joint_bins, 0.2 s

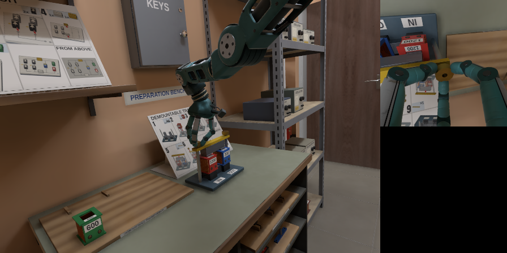R joints 20 51 38 -24 -96 -74, 590 -200 995, 16 20 -96, 59 77 26, 24, tips 0 -20 152, 18 10 152, -17 10 152. Torso joints 829. Base. Camera 126 383 1203, 63 -75 -20, -78 -62 -11

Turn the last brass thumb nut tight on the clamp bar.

129 132 119 149 101 215 15 128 128 128 128 128 128 128 128 128 128 128 128 128
